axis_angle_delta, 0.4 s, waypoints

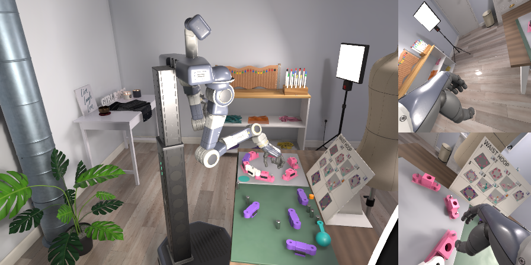R 395 -199 109, -1 1 -100, 83 -56 -1, 49, tips 15 15 124, 24 79 126, 7 78 125, -10 40 66, -21 39 60. L 303 471 212, 0 0 -100, -100 -8 0, 49, tips 15 -15 124, 21 -79 125, 4 -79 125, -12 -79 122, -28 -81 109. Base. Camera -400 -1278 849, 31 87 -38, 94 -35 -4

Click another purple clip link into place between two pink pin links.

right position: 1.9 -14.6 -0.1; rotation: 0.01 -0.03 1.00 6.5; gripper: 4.9; thumb: 0.0 0.0 0.0; index: 0.0 0.0 0.0; middle: 0.0 0.0 0.0; ring: 0.0 0.0 0.0; little: 0.0 0.0 -0.1
left position: 0.0 0.0 0.0; rotation: 0.20 0.98 0.00 0.1; gripper: 4.9; thumb: 0.0 0.1 0.0; index: 0.0 0.0 0.0; middle: 0.0 0.0 0.0; ring: 0.0 0.0 0.0; little: 0.0 0.0 0.0
